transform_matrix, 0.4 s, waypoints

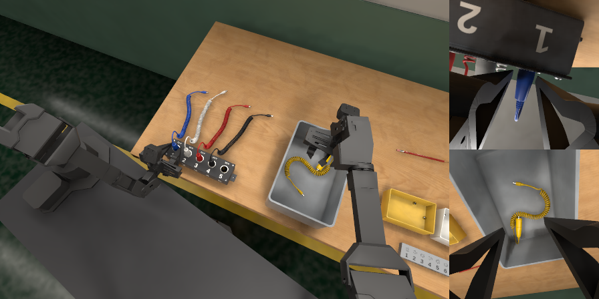R 492 -215 179, -1 -1 -100, -18 98 0, 56. L 300 218 61, 93 17 -34, -18 98 1, 33. Camera 145 -146 849, 29 25 -92, 58 -81 -4
right matrix: -0.983 -0.182 -0.009 0.492 -0.182 0.983 -0.006 -0.215 0.010 -0.004 -1.000 0.179; gripper: 0.056
left matrix: -0.337 -0.175 0.925 0.300 -0.053 0.984 0.167 0.218 -0.940 0.007 -0.341 0.061; gripper: 0.033

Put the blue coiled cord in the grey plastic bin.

right matrix: -0.983 -0.182 -0.010 0.492 -0.182 0.983 -0.006 -0.215 0.011 -0.004 -1.000 0.179
left gripper: 0.010
